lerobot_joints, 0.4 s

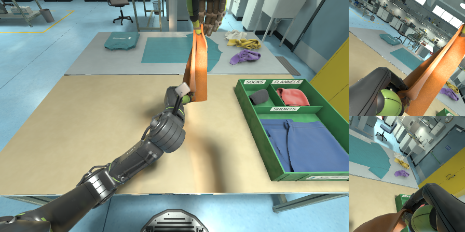R joints 139 9 -116 83 92 -88 94, 541 -68 1280, 14 -10 -99, 83 -53 17, 0, tips 16 48 121, 20 58 126, 4 55 124, -13 50 122, -27 53 109. L joints 31 4 -52 125 -23 -86 118, 480 -58 1106, 61 -71 -35, -76 -65 0, 0, tips 11 -48 121, 19 -56 125, 2 -57 125, -13 -51 122, -28 -54 109. Torso joints 475. Base. Head 0 50. Camera 100 0 1439, 64 0 -77, 0 -100 0
{"right_j1.pos": 138.6, "right_j2.pos": 9.4, "right_j3.pos": -115.8, "right_j4.pos": 82.5, "right_j5.pos": 92.4, "right_j6.pos": -88.5, "right_j7.pos": 94.4, "right_grip.pos": 0, "right_thumb_x.pos": 16.2, "right_thumb_y.pos": 47.8, "right_thumb_z.pos": 121.4, "right_index_x.pos": 19.5, "right_index_y.pos": 58.4, "right_index_z.pos": 126.0, "right_middle_x.pos": 3.6, "right_middle_y.pos": 54.6, "right_middle_z.pos": 124.5, "right_ring_x.pos": -12.8, "right_ring_y.pos": 50.2, "right_ring_z.pos": 121.8, "right_little_x.pos": -27.1, "right_little_y.pos": 52.6, "right_little_z.pos": 109.4, "left_j1.pos": 31.2, "left_j2.pos": 4.3, "left_j3.pos": -52.5, "left_j4.pos": 124.7, "left_j5.pos": -22.6, "left_j6.pos": -85.6, "left_j7.pos": 118.1, "left_grip.pos": 0, "left_thumb_x.pos": 11.0, "left_thumb_y.pos": -48.4, "left_thumb_z.pos": 120.7, "left_index_x.pos": 18.6, "left_index_y.pos": -55.9, "left_index_z.pos": 125.0, "left_middle_x.pos": 2.3, "left_middle_y.pos": -56.7, "left_middle_z.pos": 124.5, "left_ring_x.pos": -12.5, "left_ring_y.pos": -50.8, "left_ring_z.pos": 121.5, "left_little_x.pos": -27.8, "left_little_y.pos": -53.6, "left_little_z.pos": 109.4, "t1.pos": 474.6, "forward.pos": 0.0, "left.pos": 0.0, "turn_left.pos": 0.0, "pan.pos": 0.1, "tilt.pos": 50.0}

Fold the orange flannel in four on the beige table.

{"right_j1.pos": 138.5, "right_j2.pos": 13.9, "right_j3.pos": -115.4, "right_j4.pos": 87.6, "right_j5.pos": 91.2, "right_j6.pos": -85.7, "right_j7.pos": 93.8, "right_grip.pos": 0, "right_thumb_x.pos": 20.1, "right_thumb_y.pos": 74.2, "right_thumb_z.pos": 106.0, "right_index_x.pos": 19.9, "right_index_y.pos": 35.2, "right_index_z.pos": 116.0, "right_middle_x.pos": 4.8, "right_middle_y.pos": 45.8, "right_middle_z.pos": 120.0, "right_ring_x.pos": -12.8, "right_ring_y.pos": 50.2, "right_ring_z.pos": 121.8, "right_little_x.pos": -27.0, "right_little_y.pos": 52.5, "right_little_z.pos": 109.4, "left_j1.pos": 32.6, "left_j2.pos": 8.2, "left_j3.pos": -50.4, "left_j4.pos": 127.3, "left_j5.pos": -15.1, "left_j6.pos": -86.6, "left_j7.pos": 112.2, "left_grip.pos": 0, "left_thumb_x.pos": 19.3, "left_thumb_y.pos": -74.3, "left_thumb_z.pos": 105.7, "left_index_x.pos": 20.1, "left_index_y.pos": -36.9, "left_index_z.pos": 116.0, "left_middle_x.pos": 4.3, "left_middle_y.pos": -47.0, "left_middle_z.pos": 120.5, "left_ring_x.pos": -12.5, "left_ring_y.pos": -50.7, "left_ring_z.pos": 121.5, "left_little_x.pos": -27.7, "left_little_y.pos": -54.0, "left_little_z.pos": 109.4, "t1.pos": 474.6, "forward.pos": 0.0, "left.pos": 0.0, "turn_left.pos": 0.0, "pan.pos": 0.0, "tilt.pos": 50.0}
